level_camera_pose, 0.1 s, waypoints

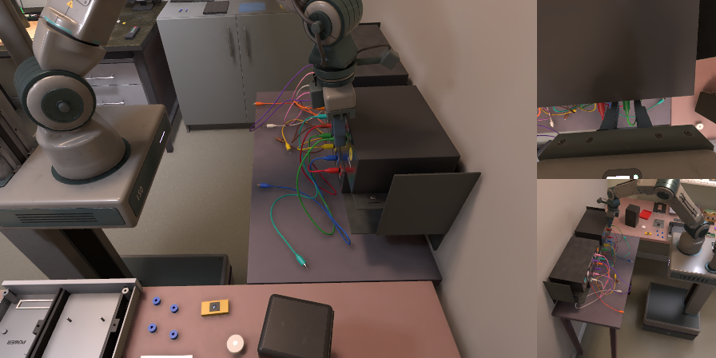R 119 394 515, 14 99 0, 0 0 -100, 26. Base. Camera 1427, -3 70 71, 100 4 0
R530599379514599500500500400026 B500500500

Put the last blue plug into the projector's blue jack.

R530599379514599500502500400026 B499500500
